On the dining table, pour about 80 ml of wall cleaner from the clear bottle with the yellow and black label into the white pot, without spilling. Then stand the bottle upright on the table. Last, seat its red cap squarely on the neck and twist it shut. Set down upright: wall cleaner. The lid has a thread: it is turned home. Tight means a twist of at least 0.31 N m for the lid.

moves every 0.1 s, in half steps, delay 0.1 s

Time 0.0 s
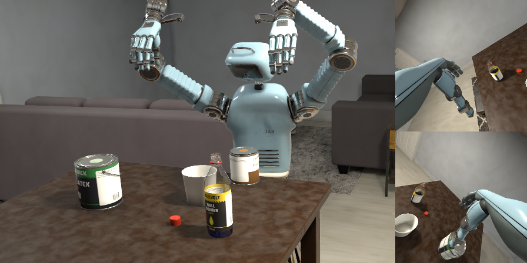C515 R458553660500600500478500402108t516523626i525655627m507655627r489656622l472656603e449564742 L557558628500600500522500598108t516477626i525345627m506345627r489344622l472344603e623558684

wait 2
Rr500488503l500497502
Rr499453501l502470515
Ri501500500r500421478l507429508
Rr501425450l509413473
Rr501457452l504440449
Rr501487476l502477457
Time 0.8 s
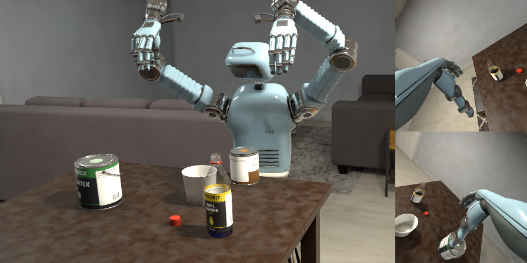C515 R458553660500600500478500402108t516523626i526655627m507655627r489577602l478584611e449564742 L557558628500600500522500598108t516477626i525345627m506345627r489344622l472344603e623558684

Rr501498492l501497481
Rt500499500l502500497
Rt500503501i500495500m500495500r501499496l501500494
R502506496t500511500i500488500m500488500l501500495 L500504496500500502500
R503514490t500519500i500488500m500488500 L497512492501500506500
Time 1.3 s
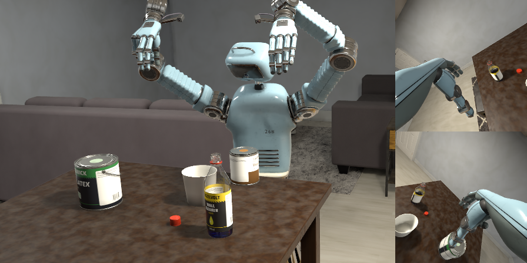C515 R458553660500600500478500402108t516524627i526654627m507654627r490564573l479561567e449564742 L557558628500600500522500598108t516477626i525345627m506345627r489344622l472344603e623558684

R506530477i500488500m500488500 L494524482503500514500
R509544465t500509500i500488500m500488500 L493534471504500520500
R511560453i500488500m500488500 L490546461505500526500
R513572445i500489500m500489500 L488556455507500529500
R514578440t500504498i500495500m500495500 L485560451507498533500
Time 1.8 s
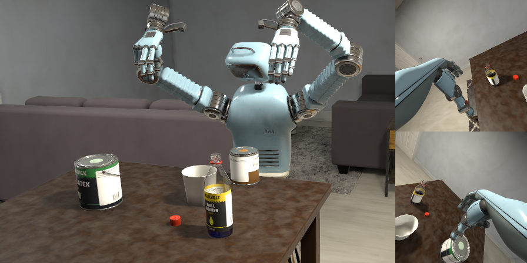C515 R459563653500600500478500402076t516541629i526633627m506634627r491563572l479561563e447568741 L555565622486599503522500598108t516477626i525345627m506345627r489344622l472344603e627564680

R516578440t500508500i500496500m500496500 L483562449505498534500
R516578440t500502500e496514482 L485564449505500534500
R516578440t500507501i499493500m500493500r500500497l501500497e500512478 L485564449507500535500e529548487
R514578440t500501500i500499500m500499500r500501500l501500500e499516472 L485564449507498535500
R514580438t500508500i500496500m500496499r500500498l501500498e501516468 L483564449505498536500
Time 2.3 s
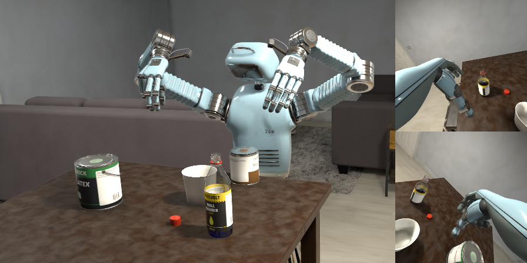C515 R463584636500600500478500402062t516547628i526625627m506625627r491563571l479561562e445573735 L549582608456589510521500598108t516477626i525345627m506345627r489344622l472344603e635578675

R514580438t500502499i500503500m500503500r499500502l501500501 L483566449505500534500
R516578440t500502500 L485566449507500533500
R514578438i500503500 L483566449507498535500
R514580438 L481566450505498536500
R514580438 L483568449505498534500
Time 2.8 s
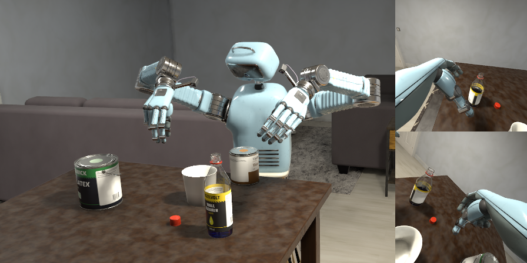C515 R467606619500600501478501402058t516552628i525626627m506626627r490563572l479561563e447578724 L543599594430570515521500598108t516477626i525345627m506345627r489344622l472344603e639592670

R514578438e519522450 L483568449507498533500
R514578438e523520450 L481568450507498533500
R514578440498502500500 L479570450505498534500
R511582449 L475574452505498534500
R510586457 L469584455507498531500
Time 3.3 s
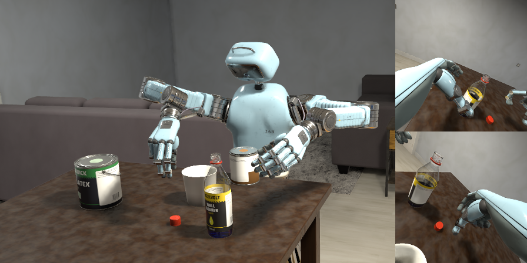C515 R471629602500600501478501402058t516552628i525626627m506626627r490563572l479561563e452584710 L536617580411543518520500598108t516477626i525345627m506345627r489344622l472344603e635611664

R505578471 L466588463505498528500
R503566486 L463586473504498522500
R501544494 L466572485503498514500
R502528498 L469558495501498508500
R500512502 L478540500
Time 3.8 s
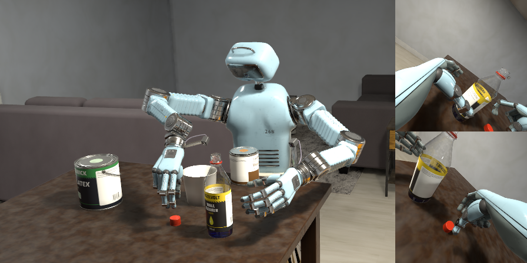C515 R473648595500600500478500403058t516552628i525626627m506626627r490563572l479561563e454594703 L527638572404521519519500598108t516477626i525345627m506345627r489344622l472344603e620637662

R500502502 L486526501
L494508503500500500500
hold
L500500500
hold
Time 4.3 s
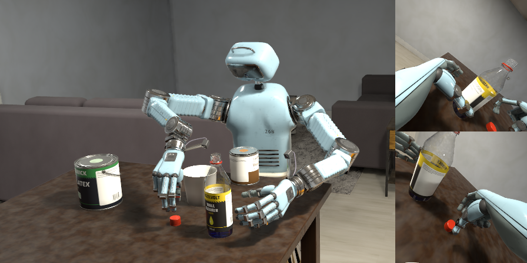C515 R473650595500600500477500403058t516552628i525626627m506626627r490563572l479561563e454594703 L523645572404519519519500598108t516477626i525345627m506345627r489344622l472344603e616643663

hold
L500498502
hold
hold
R500498502
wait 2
R500498500
hold
L496500502t500495500i500505500m500505500r500505500l500503502
L490502503
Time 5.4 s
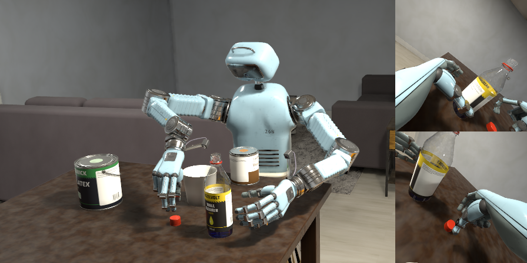C515 R473650595500600500477500403058t516552628i525626627m506626627r490563572l479561563e454594703 L523645572404519519519500598108t516477626i525345627m506345627r489344622l472344603e616643663

R500502502t500501500i500499500m500499500 L478502506t500495500i500505500m500505500l500502502e491494495
R500508502t500507500i500495500m500495500r500500497l501500498e502496500 L463506508t500497501i500502501r500502500e485490493
R498518502t500501500i500499500m500499500r500501500l501500500 L451508511t500499500i500501500l501501501
R500528500t500509500i500494500m500494500r500500497l501500498 L447510513l500501501
R500538500t500501500i500498500m500498500r500501501l501500501 L447508513t500498501i500504499m500504500r500504500l500504501
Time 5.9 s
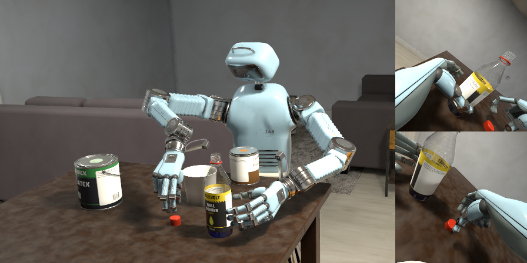C515 R473652595500600500477500403051t516556628i525623627m506623627r490563570l479561562e454594703 L516646573404519519519500598104t516471627i525351628m506351627r489350622l472347606e612641661

R500538502t500506500i500495500m500495500r500500498l501500498 L449510513t500497501
R500534502t500498499i500501500m501500500r500500502l501500501 L457508510t500497502i500500501m500501500
R502524502i500501500r500500501 L469506507t500493502i500504502m500503501l500500499
R502514502m500501500 L484502504t500499500i500501500m500501500
L494500503t500500498
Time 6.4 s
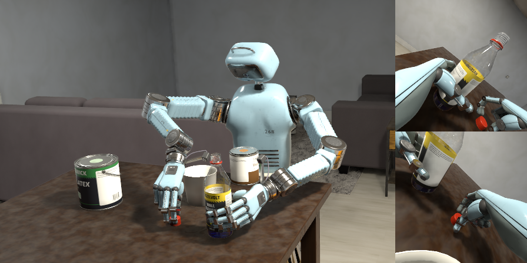C515 R472661595500600500477500403046t516558627i525620627m507620627r491562571l480561562e454599702 L503649576404519519519500598097t516468629i525354628m506354627r489353622l472351607e605639660

hold
R500500500t500499500
Rt500505499i500495500m500495500 Lt500494500i500505500m500505500r500505500l500505500
hold
Rt500505499i500495500m500495500 Li500505500m500505500r500505500l500504499
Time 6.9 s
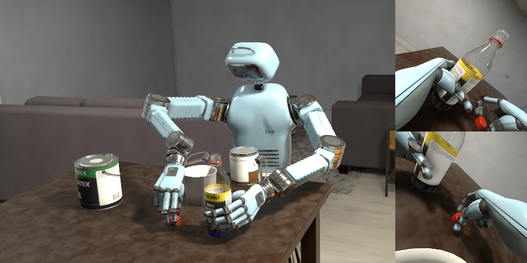C515 R473662595500600500477500403045t516559627i525620627m507620627r491563571l480561562e454599701 L502649576404519518519500598094t516467627i525356627m506356627r489355622l473353607e605638660

Rt500505499i500495500m500495500 Lt500501500i500505500m500505500r500505500l500504499
Rt500505500i500495500m500495500 Li500505500m500505500r500505500l500505500
Rt500505501i500495500m500495500 Li500505500m500505500r500505500l500505500
Ri500499500m500499500 Li500505500m500505500r500505500l500505500
Rt500510498i499495499m500494498r500500497l500500498 L500500500i500505500m500505500r500505500l500505500
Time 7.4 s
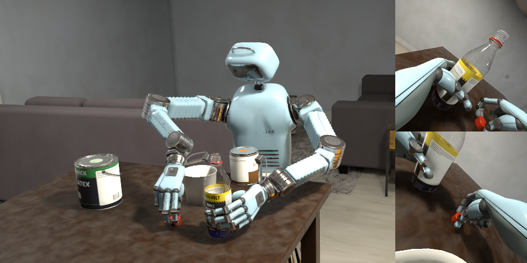C515 R473662595500600500477500403029t516567627i526613628m507613627r491563571l480561562e454599701 L502649576404519518519500598084t516465627i525365627m506364627r489363622l473362606e605638660

Rt501518495i499490498m500490497r500499496l501500496 Lt500501500i500505500m500505500r500505500l500505500
Rt501521494i499487497m500487496 L500500502i500505500m500499500r500499500l500505500
Rt502521494i498486497m500485496r500500496l501500496 Lt500502499i500505500r500499500l500499500
Rt502519495r499500496l501500497 Li500505500m500498500
Rm499484496r499500496l501500497 Lt500498501i500501500m500502500r500501500l500501500
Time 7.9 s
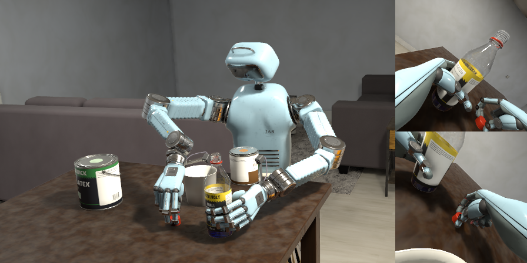C515 R472662595500600500477500403025t516571626i526612627m507613627r491562567l480561558e454599701 L502649576404519519519500598080t516467627i525372627m506367627r489366622l473367606e604639660

Ri498485497r499500496l500500497 Lt500490502i500506500m500505500r500502500l500501500
Lt500482503i499512500m500508500r500504501
Rr500500497l500500497 Lt500480503i499514500m500507500r500504501l500502501
R500496502 L500494500t500482501i499515499m500508499r500504500
R500488502r500501498l500501497 L500486500i499515499r500504500l500503501
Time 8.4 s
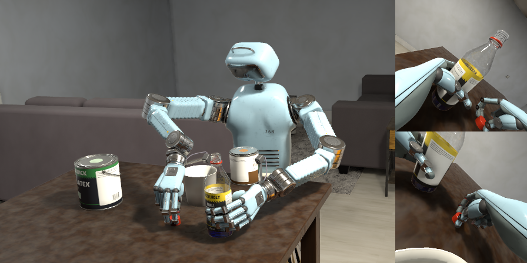C515 R472662595500600500477500403025t516571626i525612627m506613628r491561562l479561554e454599701 L502649576404519519519500598070t516459629i525374627m506370627r489368623l473367606e604639660

R500472502 L500468500r500504500
R500452502500498500500 L500442502
R499434508500494500500r499502499e497466514 L502420502e509450489
R495420515500490500500 L502404502e511402491
R496412520500482500500 L504398500e507376493
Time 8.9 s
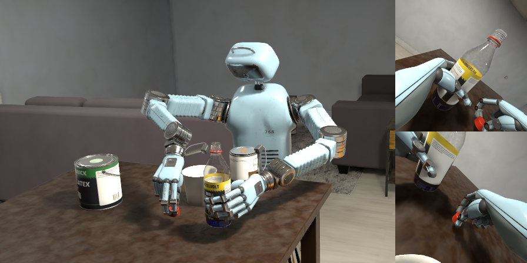C515 R472652596500600500479500402025t516571626i526612627m506613628r491562559l478562551e453595704 L502638576404519519519500598070t516459628i524374627m506371627r489369623l472367607e606629658

R493406527500476500500r500502499 L508388501e506394501
R491410533500472500500 L507396507e507420505
R489418535500468500500 L509392507e507430507
R488426539500466500500 L513394509500502500500e509438511
R488426539500466500500 L517394510e513450513
